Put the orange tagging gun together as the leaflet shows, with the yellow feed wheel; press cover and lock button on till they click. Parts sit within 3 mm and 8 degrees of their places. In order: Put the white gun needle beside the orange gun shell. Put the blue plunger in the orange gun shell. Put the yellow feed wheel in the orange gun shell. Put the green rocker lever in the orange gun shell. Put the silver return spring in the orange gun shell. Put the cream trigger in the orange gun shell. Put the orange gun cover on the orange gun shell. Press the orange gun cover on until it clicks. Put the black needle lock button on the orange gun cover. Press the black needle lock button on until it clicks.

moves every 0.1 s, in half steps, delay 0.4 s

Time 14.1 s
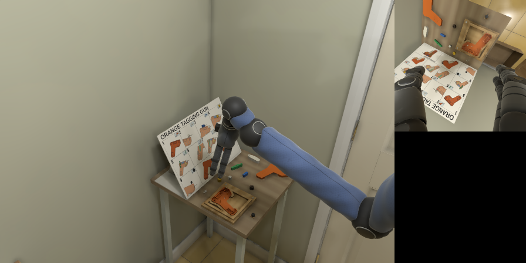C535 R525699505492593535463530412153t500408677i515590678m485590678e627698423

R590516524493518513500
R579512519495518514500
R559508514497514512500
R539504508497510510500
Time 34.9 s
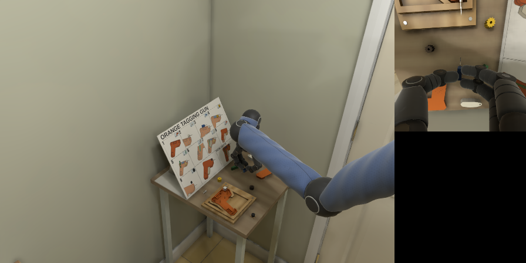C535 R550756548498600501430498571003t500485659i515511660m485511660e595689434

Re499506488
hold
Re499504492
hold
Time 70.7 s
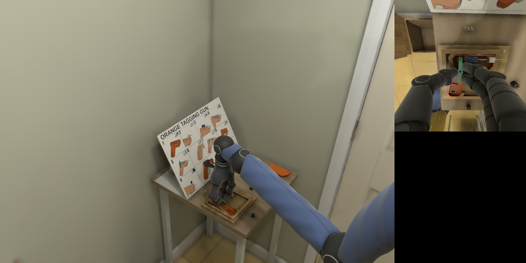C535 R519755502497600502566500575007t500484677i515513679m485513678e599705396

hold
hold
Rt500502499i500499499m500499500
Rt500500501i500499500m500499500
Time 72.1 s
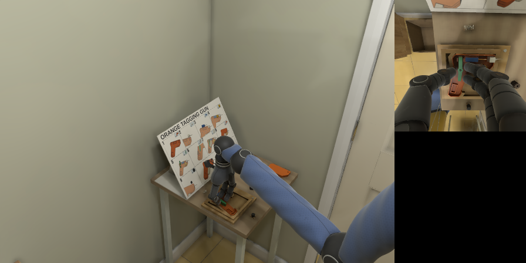C535 R519755501497600502566500575016t500480677i515518679m485518678e599705396

R500482498
R500468498
R500464498
R500468498
R502478498
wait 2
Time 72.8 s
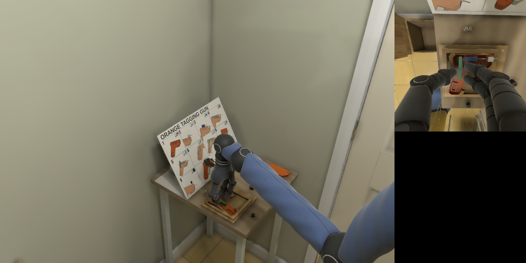C535 R519752502497600502566500575015t500481677i515518679m485518678e598705396

hold
Rt500499500
Rt500489503i500510503m500510503
Rt500466507i500533506m500533506
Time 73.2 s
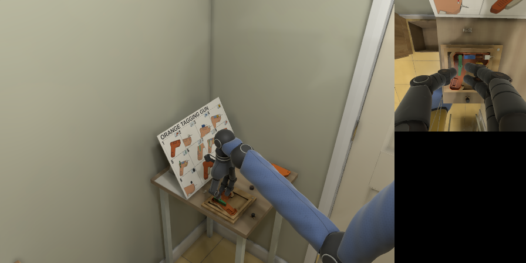C535 R520748502497600502566500575015t500481677i515518679m485518678e598705397

Rt500445504i500556503m500554504
Rt500441496i500559496m500555497
Rt500462493i500541493m500541493
Rt500479493m500523494
hold
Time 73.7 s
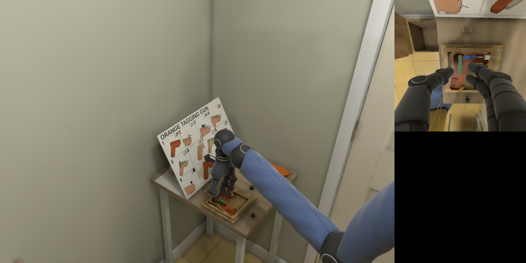C535 R519748502497600502566500575040t500468681i515530682m485530682e598705397

hold
R489500511500498500500t500504500i500496500m500496500
R478504526498494498500t500513501i500488500m500488500
R471502535498492498500t500513501m500488500
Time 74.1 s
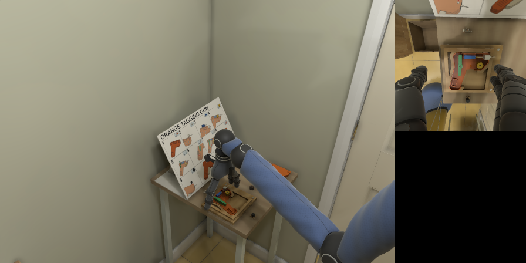C535 R519748502497600502566500575153t500411678i515588679m485587679e598705397

R470500537500492500500t500511499i500490499m500490499
R470496537500494500500t500507499i500490499m500490499
R471498535500494500500t500506500i500489500m500489500
R473508534500492500500t500506500i500488500m500488500
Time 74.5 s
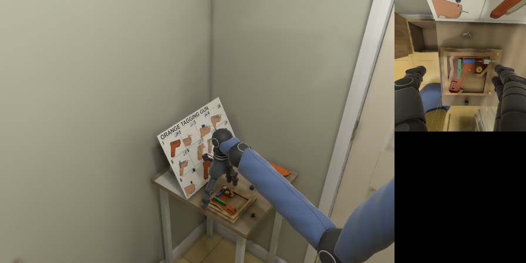C535 R518749504498600502565500576153t500411677i515587679m485587679e595703400

R477520530500492500500t500506500i500488500m500487500
R480526524t500507500i500488500m500488500
R484522519502498502500t500508500i500488500m500488500
R493510509502498502500t500509500i500488500m500488500
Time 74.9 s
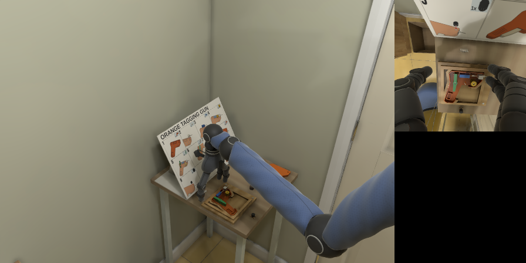C535 R510750513499600500560500580122t500426677i515570678m485570678e589699409

Rt500509500i500488495m500488495
Rt500509500i500488490m500488490
Rt500509500i500487483m500487483
Rt500509500i500489487m500489487
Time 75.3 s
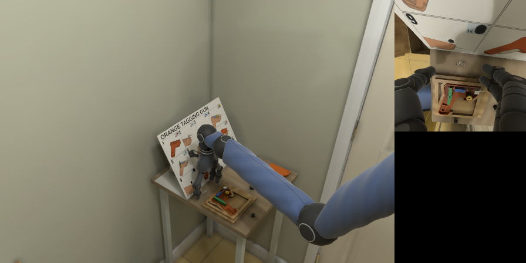C535 R505755519500600500557501582102t500433677i515557678m485557678e585695416

Rt500511493i500490492m500490492
Rt500512488i500497498m500497498
Rt500512485i500496500m500496500
Rt500512488i500497500
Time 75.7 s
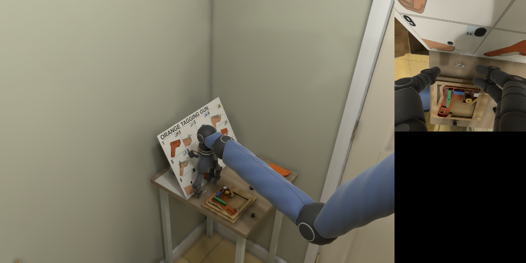C535 R505756519499600500556501583071t500445677i515538668m485538668e585695416

Rt500510493
Rt500503500i500498499m500498499
Rt500503501i500493497m500492497
Rt500498500i500500501m500499500
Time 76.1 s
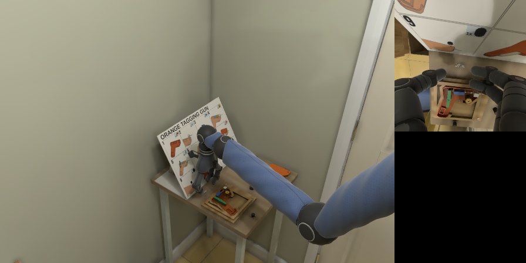C535 R505756519499600500556500583049t500459668i515530660m485530660e586695416

Rt500502499i500502501m500502501
hold
Rt500502499
hold
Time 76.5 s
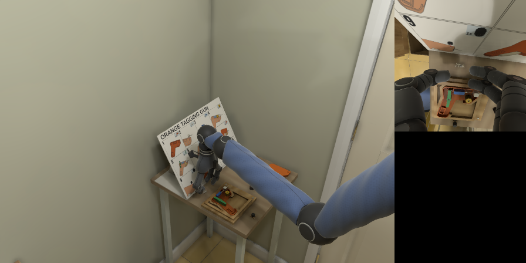C535 R505756519499600500556500583035t500469660i515526659m485526659e586695416

hold
R500510496500498500500
R500524496
R500530498
R500526498
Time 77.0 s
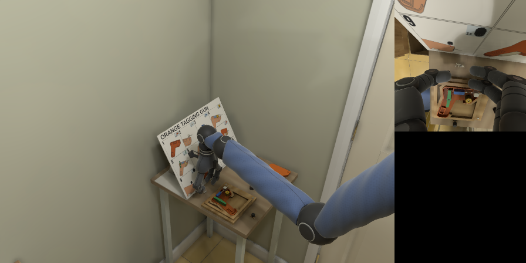C535 R505756519499600500556500583035t500471659i515528660m485528660e586695416

R500520498502498502500
R502516498
R502508498500500500500
hold
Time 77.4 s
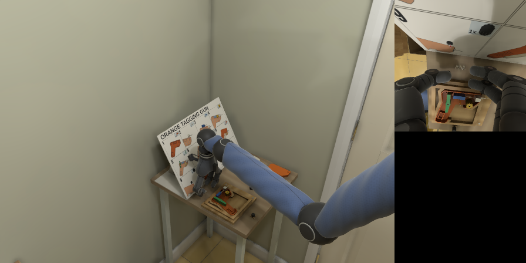C535 R504761519499600500555501583035t500471658i515528660m485528660e586695416

hold
hold
Rt500509500i500491500m500491500
Rt500501500i500499500m500499500
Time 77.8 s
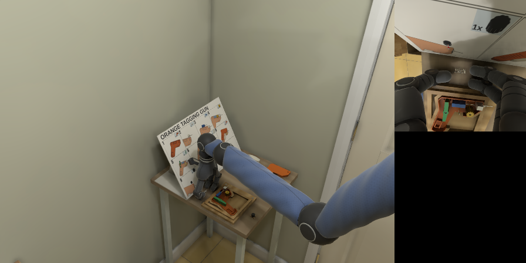C535 R504765519499600500555501584035t500471658i515528660m485528660e586695416

Rt500502499i500498499m500498499
Rt500504500i500495500m500495500
Rt500509500i500495500m500495500
Rt500503500i500495500m500495500
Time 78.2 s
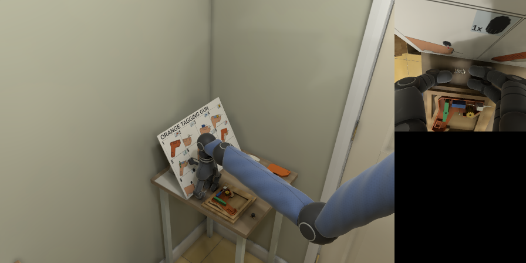C535 R504765519499600500555501584031t500472659i515526660m485526660e586695416

Rt500503500i500495500m500495500
Rt500498500i500499500m500499500
Rt500500499i500500499
Rt500502499i500498499m500499499
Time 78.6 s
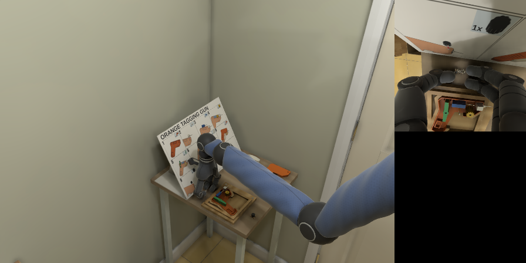C535 R504765519499600500555501584018t500480658i515520660m485520660e586695416

Rt500502499
hold
R500488496
R500476496
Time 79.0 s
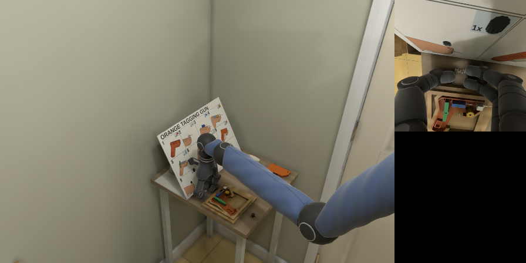C535 R504765519499600500555501584017t500479658i515519660m485518660e586695416

R500466498i500497499
R500462498
R500468498
hold
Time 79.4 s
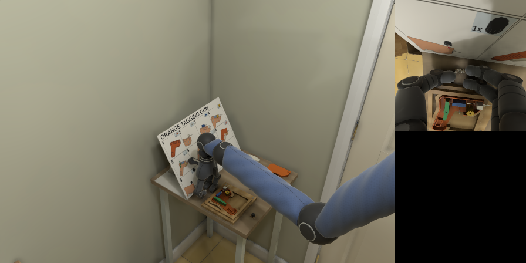C535 R504764519499600500555501584016t500480658i515519660m485517659e586695416

hold
R502496498
hold
R508488497500504500500
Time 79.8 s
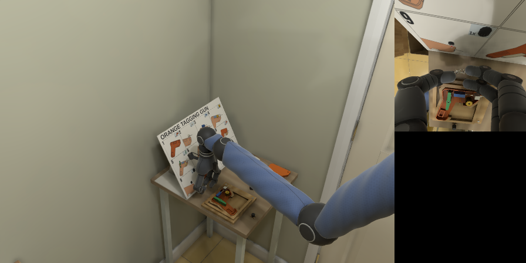C535 R504758519498600500555501584016t500479658i515519660m485517659e586696415

R519476494500508500500
R541472488500520500500
R570478482500534500500
R592488478500542500500
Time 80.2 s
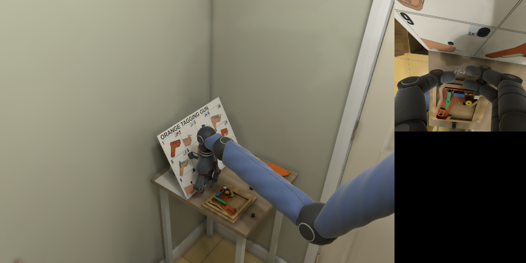C535 R504758519499600500555501584016t500479658i515519660m485517659e586695416

R599492477500546500500m500499500
R599496477500544500500e548520464
R598498479498540498500e546518464
R598498479498532498500
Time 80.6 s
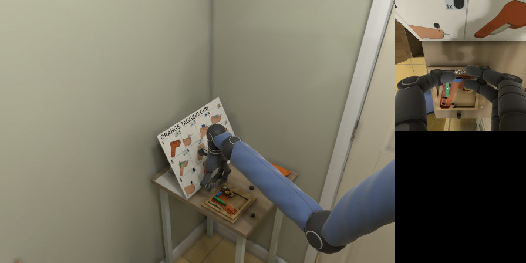C535 R513753517498600500567501574016t500479658i515519660m485517659e591699411

R599498477500524498500
R601498477500516498500
R599500477498508498500
R588504480498504498500
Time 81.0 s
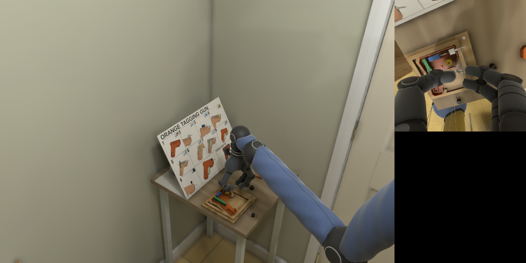C535 R538753513498600500589502546016t500479658i515519660m485516659e602704401

R568512484
R543522490
R518532496500500500500
R504536498
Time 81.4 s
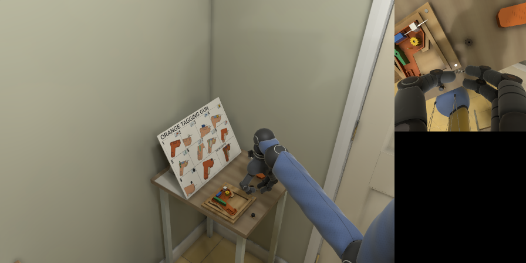C535 R559753509498600500593502536016t500479658i515519660m485516659e612708392

R500534498
R502524498
hold
hold
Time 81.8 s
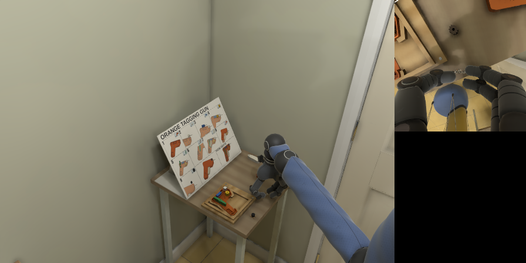C535 R567760507498600499593502536015t500479658i515519660m485516659e615709387

hold
hold
R498502498500500498500
R498506500500500496500
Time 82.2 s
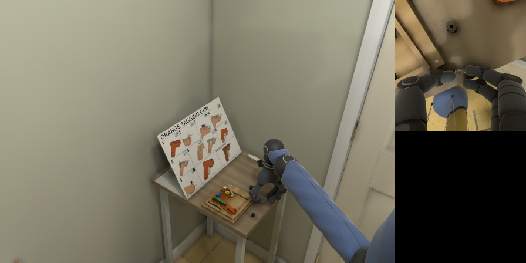C535 R567764507498600500593502536015t500479658i515519660m485516659e616709386

R500504500
hold
hold
hold
hold
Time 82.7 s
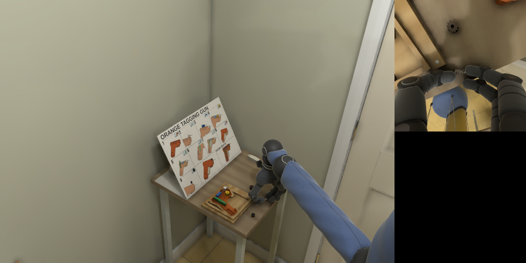C535 R567765507500600500593500536015t500479658i515519660m485516659e617709387

hold
Rt500501500i500499500
Rt500499500i500501500m500501500
Rt500497500i500502500m500503500
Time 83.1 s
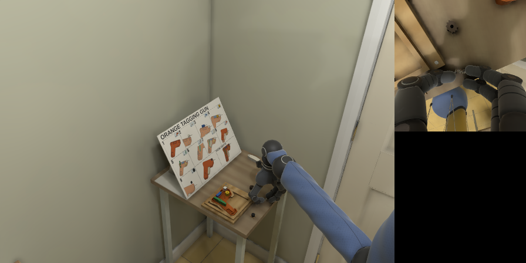C535 R567766507500600500593500536015t500479658i515519660m485516659e617709388

Rt500496500i500504500m500504500
Rt500492500i500508500m500510500
Rt500494500m500509501
hold
hold
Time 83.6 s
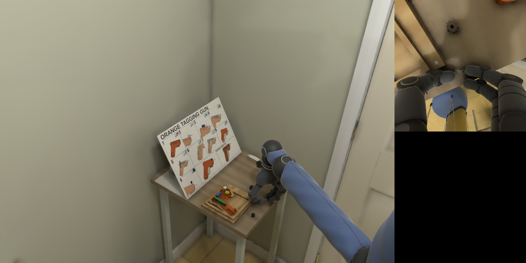C535 R567766507500600500593500536019t500478658i515520660m485517659e617709388

hold
Rm500501500
hold
hold
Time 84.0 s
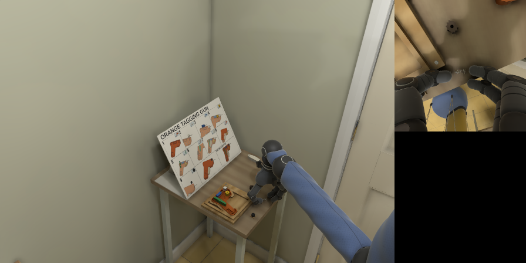C535 R567766507500600500593500536033t500471658i515527660m485526660e617709388

hold
R500474498t500505501i500495500m500495500
R500452498502494500500
R500452498500470500500t500505500i500495500m500495500
R500466498498444500500t500503500i500496500m500495500e474498504
R500480500500430500500t500502500m500497500e468498501
R502490500500424500500t500498500i500499500m500499500e470498501
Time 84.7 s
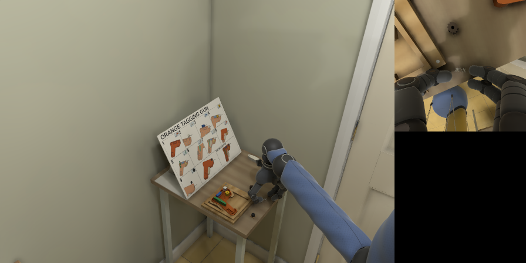C535 R567764507500600500593500536032t500472659i515526660m485527660e617709388

R502496500500422500500t500502498i500496499m500497499e472496503
R502498500498422500500t500502500i500499500m500499500
R500498500498422500500t500504499i500497499m500497499
R500496500500424500500t500501500i500501500m500501500
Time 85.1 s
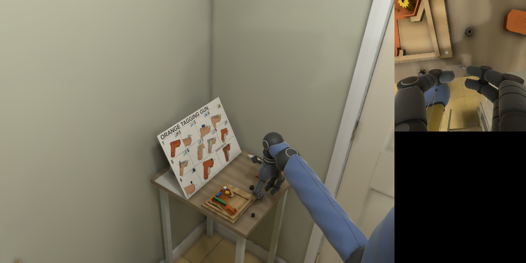C535 R567757508500600501569500572021t500477659i515520660m485520660e614709387

R502496498500426500500
R502496500500432500500t500499501
R500496502500446500500
R498496504500464498500
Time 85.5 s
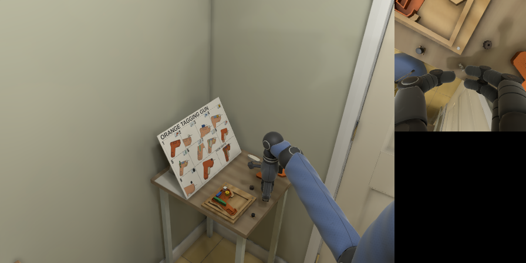C535 R566757508500600500516500599017t500479658i515518660m485518660e608708387

R500496502500482500500
hold
hold
hold
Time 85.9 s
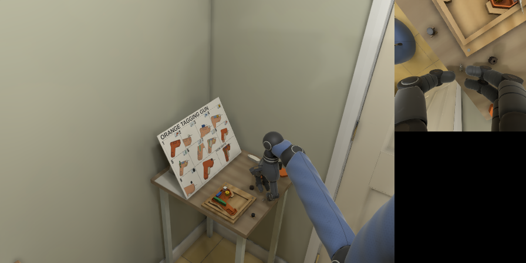C535 R566757508500600501471499596018t500479659i515519660m485520660e603707387

R498512498500502500500
R498526500
R500530500500502502500
R502528500
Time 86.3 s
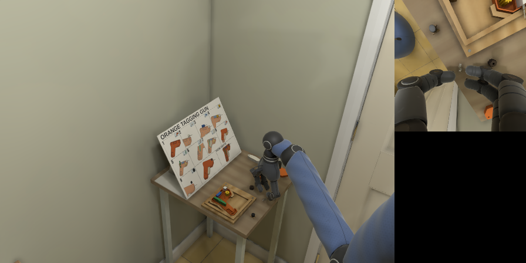C535 R566756509499600501466499594019t500479659i515519660m485520660e602707388

R500524498
R500516498
R500508496
hold
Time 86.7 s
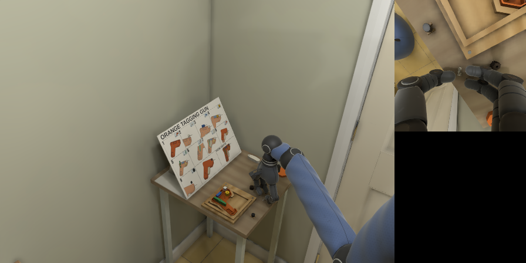C535 R566762509499600500467500594019t500479659i515519660m485520660e605707388

hold
hold
Rt500506500i500495500m500495500
hold
